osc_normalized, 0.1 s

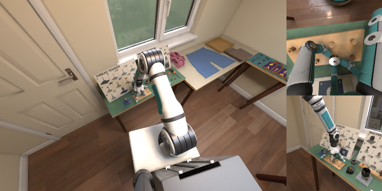R 607 63 15, 0 0 -100, 68 74 0, 32, tips 0 -24 133, 113 -37 129, 14 20 133, -14 20 133, -113 -37 129. Camera 12 170 906, 53 -14 -84, -24 -97 0

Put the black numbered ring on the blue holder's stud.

[0.000, 0.000, 0.000, 0.000, 0.000, 0.000, 0.68, 0.000, 0.015, 0.000, 0.000, 0.000, 0.000, -0.010, -0.013, 0.000, 0.013, -0.018, 0.000, 0.000, 0.000, 0.000]
